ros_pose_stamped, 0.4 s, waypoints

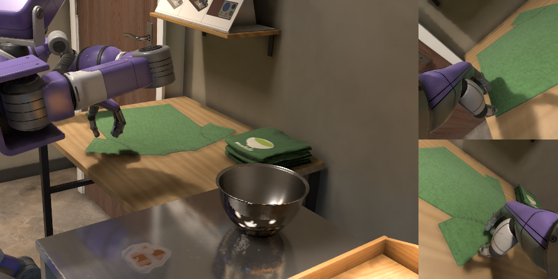R 382 77 64, -1 0 -100, 99 -16 -1, 33, tips 15 23 124, 21 71 125, 4 71 125, -12 72 122. L 482 398 65, -1 0 -100, -99 11 1, 34, tips 15 -22 124, 21 -71 125, 4 -71 125, -12 -72 122. Base. Camera -237 -1280 628, 55 75 -36, 82 -58 5
right_pose: {position: {x: 0.3820, y: 0.0769, z: 0.0639}, orientation: {x: -0.762, y: -0.647, z: 0.003, w: 0.002}}
right_gripper: {position: 0.0333}
right_thumb: {thumb_x: 0.0148, thumb_y: 0.0230, thumb_z: 0.1240}
right_index: {index_x: 0.0209, index_y: 0.0714, index_z: 0.1250}
right_middle: {middle_x: 0.0041, middle_y: 0.0712, middle_z: 0.1248}
right_ring: {ring_x: -0.0124, ring_y: 0.0722, ring_z: 0.1217}
left_pose: {position: {x: 0.4820, y: 0.3979, z: 0.0654}, orientation: {x: 0.666, y: -0.746, z: -0.002, w: 0.002}}
left_gripper: {position: 0.0337}
left_thumb: {thumb_x: 0.0152, thumb_y: -0.0224, thumb_z: 0.1245}
left_index: {index_x: 0.0209, index_y: -0.0711, index_z: 0.1254}
left_middle: {middle_x: 0.0042, middle_y: -0.0712, middle_z: 0.1247}
left_ring: {ring_x: -0.0123, ring_y: -0.0721, ring_z: 0.1216}
base: {forward: 0.0000, left: 0.0000, turn_left: 0.000}

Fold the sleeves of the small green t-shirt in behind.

right_pose: {position: {x: 0.3555, y: 0.1048, z: 0.0422}, orientation: {x: -0.751, y: -0.661, z: -0.001, w: 0.000}}
right_gripper: {position: 0.0336}
right_thumb: {thumb_x: 0.0146, thumb_y: 0.0227, thumb_z: 0.1240}
right_index: {index_x: 0.0209, index_y: 0.0716, index_z: 0.1251}
right_middle: {middle_x: 0.0041, middle_y: 0.0714, middle_z: 0.1248}
left_pose: {position: {x: 0.4846, y: 0.4024, z: 0.0422}, orientation: {x: 0.662, y: -0.750, z: -0.002, w: -0.002}}
left_gripper: {position: 0.0340}
left_thumb: {thumb_x: 0.0153, thumb_y: -0.0221, thumb_z: 0.1245}
left_index: {index_x: 0.0209, index_y: -0.0716, index_z: 0.1253}
left_middle: {middle_x: 0.0042, middle_y: -0.0714, middle_z: 0.1248}
left_ring: {ring_x: -0.0124, ring_y: -0.0720, ring_z: 0.1217}
